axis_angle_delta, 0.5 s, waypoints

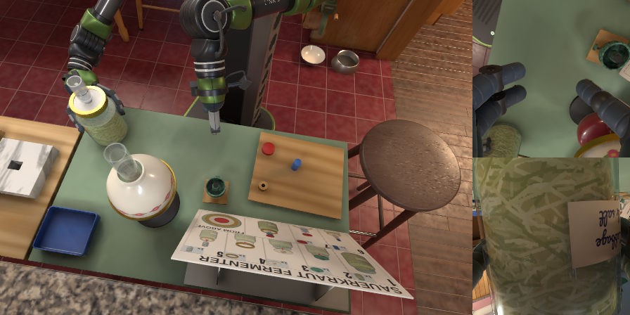R 440 -176 841, 49 80 -34, -85 52 1, 100, tips 0 -58 145, 12 59 147, -12 59 147. L 350 142 961, 0 0 -100, 80 60 0, 45, tips 0 32 145, 12 -31 146, -12 -30 146. Base. Camera 661 332 1534, -39 -14 -91, -46 89 6

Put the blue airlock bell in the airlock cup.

right position: 0.0 0.0 0.0; rotation: 0.85 -0.11 0.52 0.1; gripper: 8.5; thumb: 0.0 3.4 -0.1; index: 0.0 -2.8 0.0; middle: 0.0 -2.9 0.0
left position: -4.0 13.4 -5.0; rotation: 0.02 0.00 1.00 36.7; gripper: 4.5; thumb: 0.0 0.0 0.0; index: 0.0 0.0 0.0; middle: 0.0 0.0 0.0
base: 0.0 0.0 0.0
